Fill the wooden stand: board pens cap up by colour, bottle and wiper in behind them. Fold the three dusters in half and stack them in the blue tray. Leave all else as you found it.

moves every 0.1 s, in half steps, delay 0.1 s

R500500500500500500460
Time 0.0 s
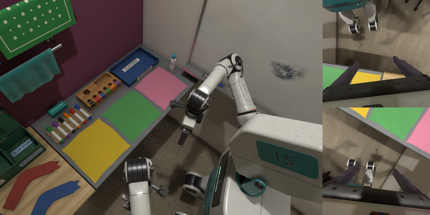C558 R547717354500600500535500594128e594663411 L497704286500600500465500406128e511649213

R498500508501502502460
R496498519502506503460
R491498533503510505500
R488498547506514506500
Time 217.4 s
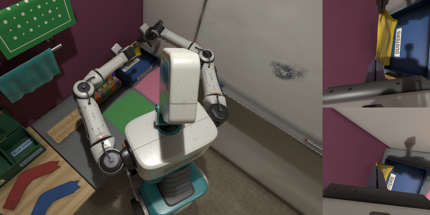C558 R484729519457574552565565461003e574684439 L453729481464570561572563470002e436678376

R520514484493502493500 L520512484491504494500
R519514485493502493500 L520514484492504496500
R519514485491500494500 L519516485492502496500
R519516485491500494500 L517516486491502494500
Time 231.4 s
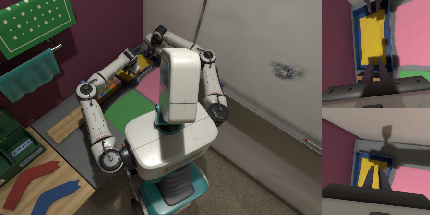C558 R502747504478594527574534443017e576686440 L471747466487592538578533447016e438684378

R492492506 L492492506504500502500
R495496503504500502500 L495496503
R497498502 L497498502
hold
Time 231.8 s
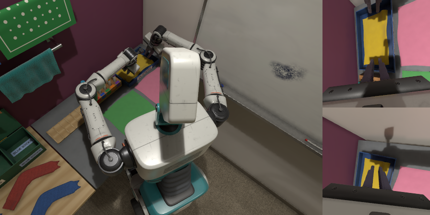C558 R500746506476592531574538444017e576686440 L469746468485590541577536448016e437683378

hold
hold
R497502502500500500493 L498502504502498503493
R492504506499500503500 L494504506503498505500
R488506508502498506500 L491506508502500506500
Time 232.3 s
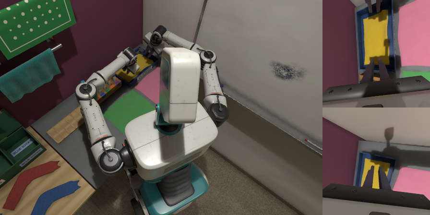C558 R500746506476592531573538444017e576686440 L469746468484590541577537449016e438683378

R486506512503498508500 L488508511503498508497
R484508516504500509497 L485510513504498509500
R480512516504500509500 L481512515505498511500
R480514516504498509497 L478514515502498511500
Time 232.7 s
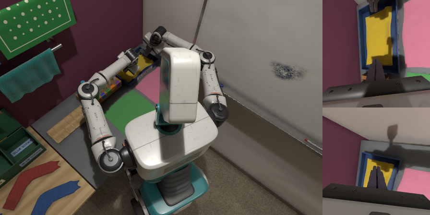C558 R497747509471590532572543445002e575688440 L466747471479588543576542450001e439684379

R481516515504498509500 L481514515501498509500
R485520513503500508500 L485518513502498506500
R486520512502500506500 L485522510502498506500
R488520508499500503500 L490520510501500504500
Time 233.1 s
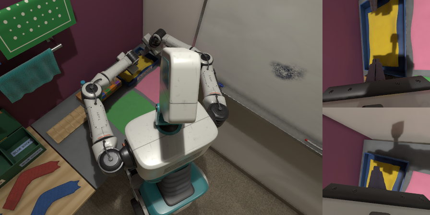C558 R493751512465587534569549447000e573691440 L462751474472586544574548452001e442686380

R492520506498500501500 L493520507498500504500
R493516504499500503500 L493518504
R493514504499500503500 L495514503
R496510505498500501500 L495510503500500500500
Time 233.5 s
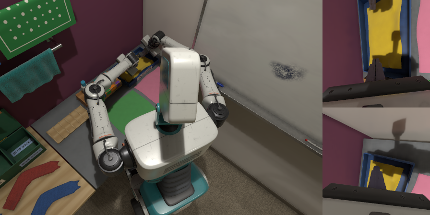C558 R491755513463587533568550446000e570694439 L460755475470585543572550452001e445688381

R497508502 L497508502
hold
hold
hold
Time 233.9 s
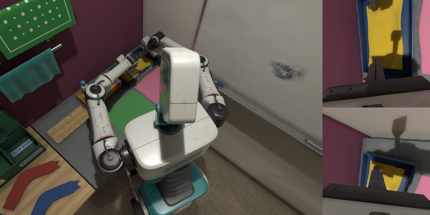C558 R490757514462587532568550446000e569695439 L459757476470585543572550452001e445689381

R500502500 L499502503
R498506501 L498506504
R497506502
R498502501
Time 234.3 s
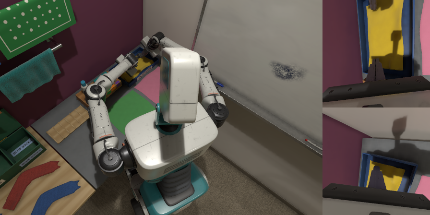C558 R490758514462587533568550446000e568695439 L459758476470585543572550452001e445690381

hold
L500502500
R501502502
hold
hold
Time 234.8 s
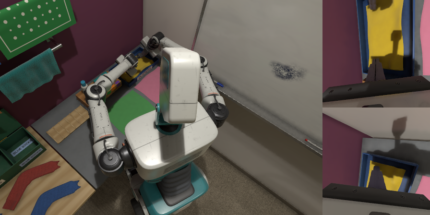C558 R490758514462587533568550446000e568695439 L459758476470585543572550452001e445690381

hold
R498502501 L500502500
R498506501 L498504501
L498504501
R500504500
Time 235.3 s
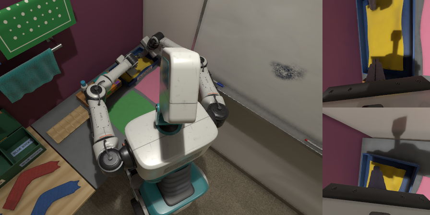C558 R490758515462587533568550446000e567696439 L459758476470585543572550452001e445690381

hold
hold
R498502501 L500504500
hold
hold
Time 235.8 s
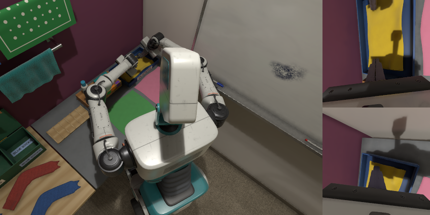C558 R489759515462587533568550446000e567696439 L459758476470585543572550452001e445690381

hold
R498504501 L498502501
R495502503 L495502503
R492502506 L494502506
R492502506 L494502506
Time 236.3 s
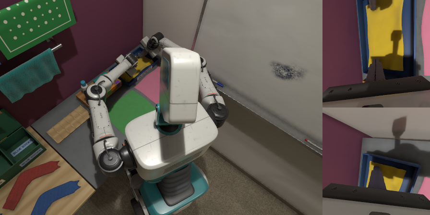C558 R489759515462587533568550446000e566696439 L458758477470585543572550452001e445690381

R493500504 L492500506
R493500504 L492500506
R494500506 L493500504
hold
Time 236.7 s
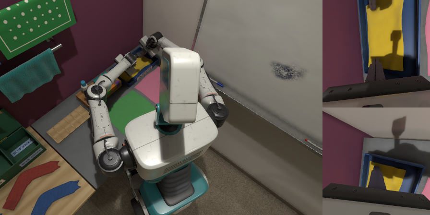C558 R487759516462587532568550446000e563696438 L457758478470585543572550452001e446691381

hold
hold
R502502499 L502500499
R505502497 L505502497
R508504494 L508504494
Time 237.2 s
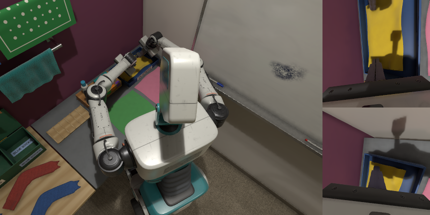C558 R487759516462587533568550446000e562696438 L457758478470585543572550452001e446691381

R510504493 L510504493
R509506492 L510506493
R510508493 L508508494
R507508496 L507508496497500499500
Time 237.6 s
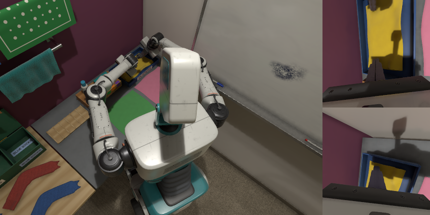C558 R489759515462586533568550446000e567696439 L459758477469585543572550453000e445690381

L505508497
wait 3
R502506499 L502504499
R502504499 L502502499
R499502503 L498502501
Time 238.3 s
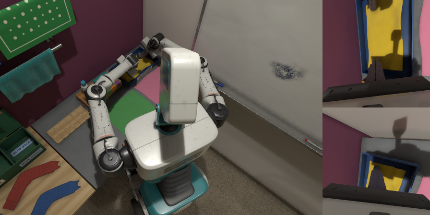C558 R490759514462586533568550446000e568696439 L459758476469585543572550452000e446690381

R498502504 L496502505
R496502505 L496502505
R493504504 L495502503
hold
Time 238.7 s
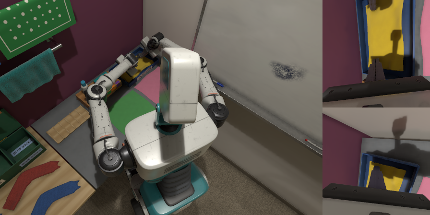C558 R489759515462587533568550446000e567696439 L459758477470585542572550452001e446690382

hold
L498502501
hold
R500502500
L500500500
R498500501
L498500504
